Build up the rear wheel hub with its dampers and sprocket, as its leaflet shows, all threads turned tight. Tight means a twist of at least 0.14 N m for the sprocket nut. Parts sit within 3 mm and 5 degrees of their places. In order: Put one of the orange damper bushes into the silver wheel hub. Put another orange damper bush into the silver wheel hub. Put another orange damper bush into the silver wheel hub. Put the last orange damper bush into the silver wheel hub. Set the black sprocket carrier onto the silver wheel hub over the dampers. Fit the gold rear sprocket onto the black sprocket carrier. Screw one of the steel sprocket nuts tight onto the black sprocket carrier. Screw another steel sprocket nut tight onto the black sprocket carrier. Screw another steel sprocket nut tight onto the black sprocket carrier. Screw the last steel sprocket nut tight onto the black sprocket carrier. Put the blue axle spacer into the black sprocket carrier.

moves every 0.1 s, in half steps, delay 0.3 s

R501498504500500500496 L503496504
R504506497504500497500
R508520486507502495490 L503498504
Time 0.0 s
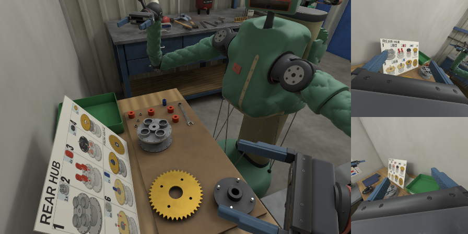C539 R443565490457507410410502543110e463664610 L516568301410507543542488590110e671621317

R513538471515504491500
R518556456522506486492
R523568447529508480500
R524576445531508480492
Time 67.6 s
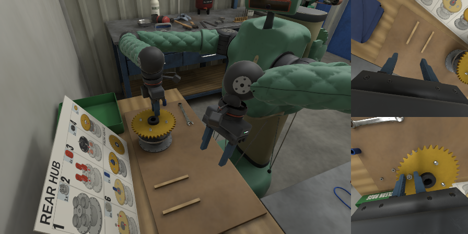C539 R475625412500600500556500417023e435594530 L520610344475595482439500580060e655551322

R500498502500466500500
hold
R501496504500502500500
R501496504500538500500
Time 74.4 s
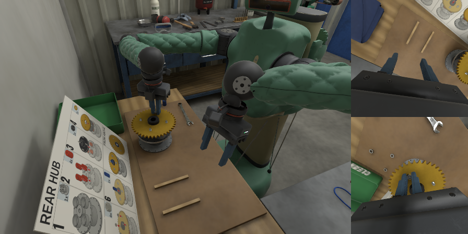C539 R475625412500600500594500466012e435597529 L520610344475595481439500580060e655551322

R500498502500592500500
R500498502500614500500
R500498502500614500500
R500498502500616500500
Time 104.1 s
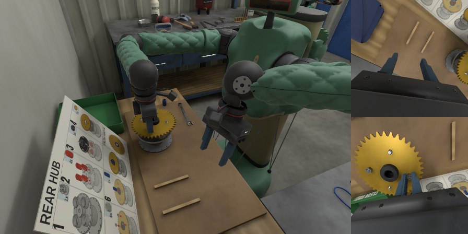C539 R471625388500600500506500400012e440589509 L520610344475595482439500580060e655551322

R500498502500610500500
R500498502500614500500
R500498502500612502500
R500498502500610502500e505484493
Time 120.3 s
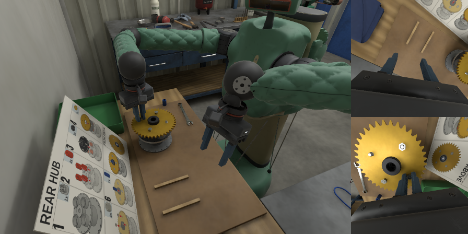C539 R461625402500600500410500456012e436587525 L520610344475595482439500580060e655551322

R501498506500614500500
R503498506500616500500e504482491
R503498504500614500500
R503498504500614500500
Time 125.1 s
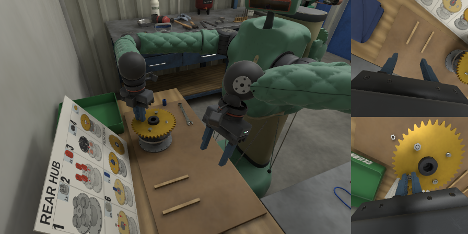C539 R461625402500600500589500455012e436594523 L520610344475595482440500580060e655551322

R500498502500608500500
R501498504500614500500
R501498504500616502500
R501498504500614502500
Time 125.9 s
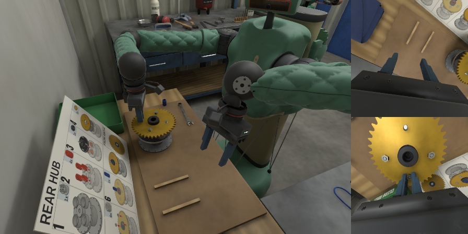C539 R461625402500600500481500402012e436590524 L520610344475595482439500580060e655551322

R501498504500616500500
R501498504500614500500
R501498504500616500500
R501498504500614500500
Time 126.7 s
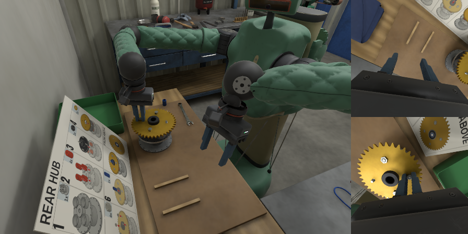C539 R461625402500600500403500525012e437584525 L520610344476595481439500580060e655551322

R503498504500616500500
R503498504500618500500
R503498504500616500500
R503498504500614500500
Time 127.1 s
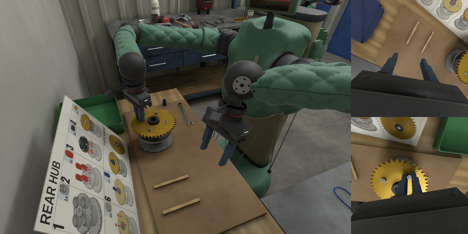C539 R461625402500600500452500588012e437580526 L520610344475595481440500580060e655551322

R503498504500614500500
R503498504500616500500
R503498504500612500500e506478491
R503498504500592500500
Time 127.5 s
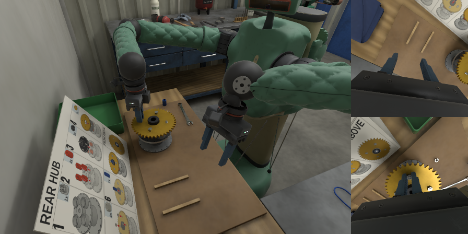C539 R461625402500600500532500595012e438576526 L520610344475595481440500580060e655551322

R502498502500560500511
R502498502500528500500
hold
hold
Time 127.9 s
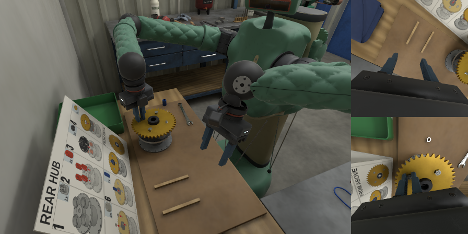C539 R461625402500600500582500557012e439572527 L520610344475595481439500580060e655551322

hold
R501496504500472500500
R501496504500426500500
R501496504500394500500
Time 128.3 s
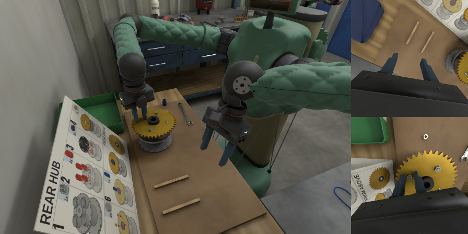C539 R461625402500600501584500554023e439572526 L520610344475595482439500580060e655551322

R500498502500382500500
R500498502500382500500
R500498502500382500500
R501496504500384500500
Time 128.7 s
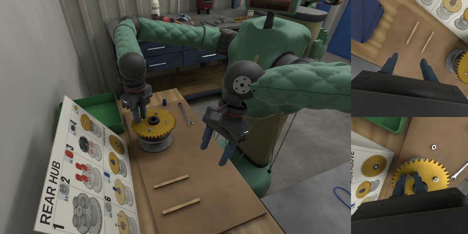C539 R461625402500600501536499593023e438576526 L520610344475595481440500580060e655551322

R503498504500382500500
R500498502498382500500
R500496502500382500500e499520492
R501498504500384500500
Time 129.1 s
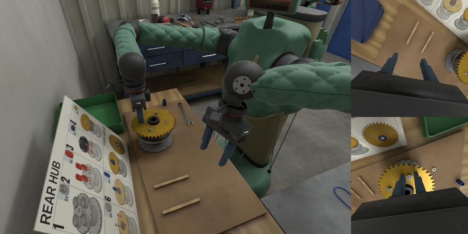C539 R461625402500600501455499590023e437581526 L520610344475595481439500580060e655551322

R503496504500382500500
R502496502500382498500
R500496502500384500500
R500498502500382500500
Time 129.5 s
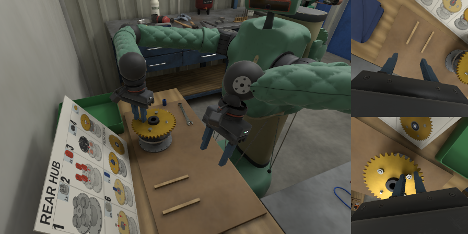C539 R461625402500600500404500527023e437584525 L520610344475595481440500580060e655551322

R501498504500382500500
R501498504500384500500e500516490
R501498504500384500500
R502496502500382500500
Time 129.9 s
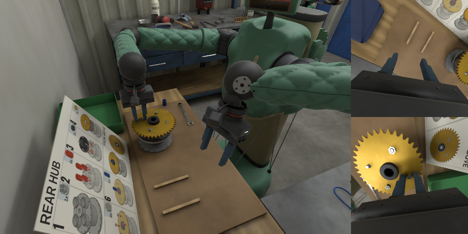C539 R461625402500600500416500446023e436588525 L520610344475595482439500580060e655551322

R502496502500382500500
R500496502500384500500
R501498504500384500500
R501498504500384500500
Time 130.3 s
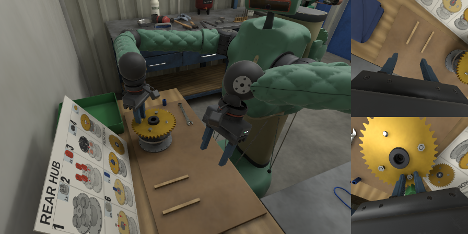C539 R461625402500600500483500402023e436590524 L520610344475595481440500580060e655551322

R500498502500384500500
R502498502500384500500e502508487
R502498502500404500477
R501496504500448500500
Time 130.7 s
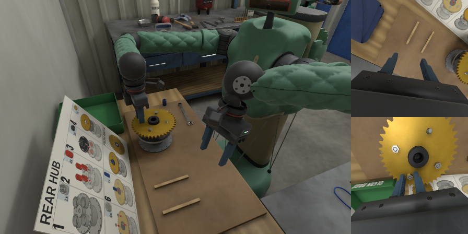C539 R461625402500600500561500421023e436593524 L520610344475595481439500580060e655551322

hold
hold
hold
hold
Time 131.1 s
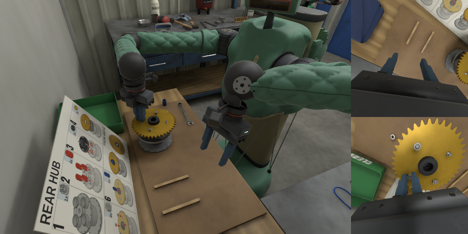C539 R461625402500600500589500455012e436593524 L520610344475595482439500580060e655551322

R501498504500546500505
R501498504500590500500
R501498504500612500500
R501498504500614500500
R501498504500618500500
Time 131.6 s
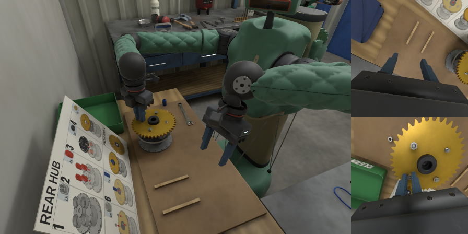C539 R461625402500600500572500430012e436593524 L520610344475595482439500580060e655551322

R501498504500614500500
R501498504500616500500
R501498504500616500500e503486493
R501498504500616500500
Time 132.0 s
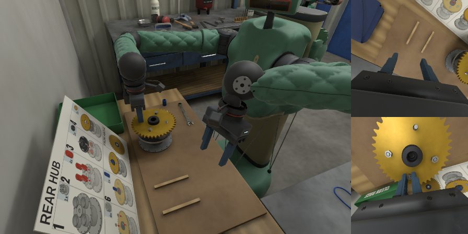C539 R461625402500600500499500400012e436591524 L520610344475595482439500580060e655551322

R501498504500616500500
R501498504500614500500
R501498504500616500500
R501498504500616500500
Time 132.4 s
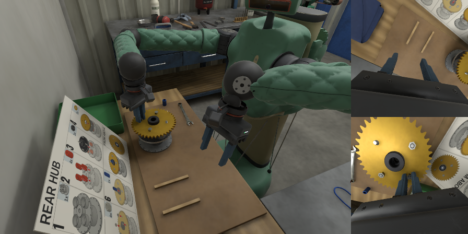C539 R461625402500600500427500432012e436588525 L520610344475595481440500580060e655551322

R501498504500614500500
R501498504500614500500
R501498504500616500500
R501498504500616500500e503484495
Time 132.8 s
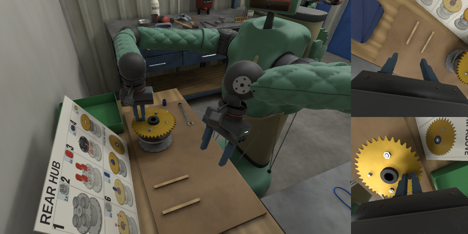C539 R461625402500600500400500506012e437586525 L520610344475595481439500580060e655551322

R501498504500614500500
R501498504500614500500
R501498504500614500500
R503498504502614500500
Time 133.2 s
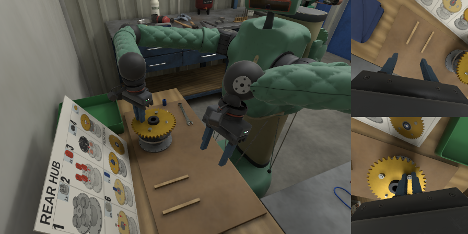C539 R461625402500600500436500577012e437582526 L520610344475595481440500580060e655551322

R503498504502614500500
R503498504500614500500
R503498504500606500500e505482493
R501498504500572500500
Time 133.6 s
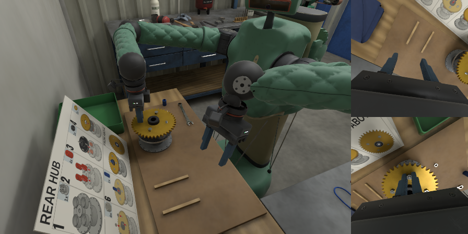C539 R461625402500600500513500599012e438578526 L520610344476595481440500580060e655551322

hold
R501498504500506500505
hold
hold
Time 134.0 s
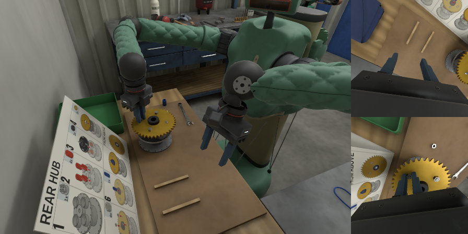C539 R461625402500600500558500581013e438575526 L520610344475595482439500580060e655551322

hold
hold
R501498504500502500510
R501498504500502500509
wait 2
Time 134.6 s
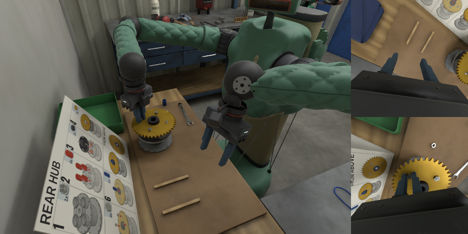C539 R461626402500600500559500581023e438575527 L520610344475595481440500580060e655551322

R501490504500498500500
R501476508500492500500
R504470522500472500500
R508478541500444500500
